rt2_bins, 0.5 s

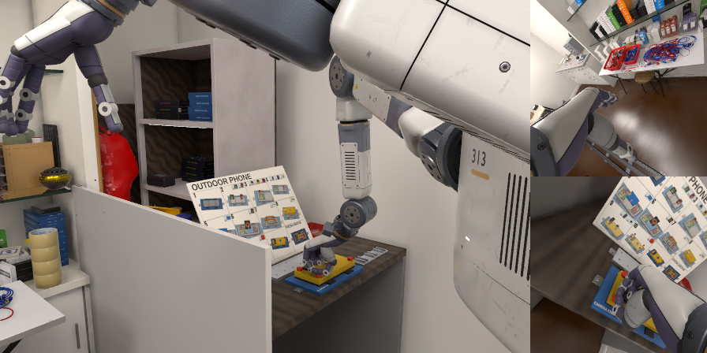R 233 -605 851, 0 0 -100, 72 -69 1, 0, tips 17 40 104, 20 50 106, 6 44 65, -9 41 58, -21 40 52. L 618 -92 1285, 0 0 -100, -100 0 0, 96, tips 15 12 123, 21 -106 124, 4 -106 125, -13 -107 122, -28 -104 102. Base. Camera 383 410 1311, -1 -98 -18, -100 1 -1

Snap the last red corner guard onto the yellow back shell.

0 129 128 133 128 128 128 226 126 106 137 124 152 137 128 127 132 128 128 132 127 127 134 128 128 128 128 128 128 0 128 128 128 128 128 128 128 128 128 128 128 128 128 128 128 128 128 128
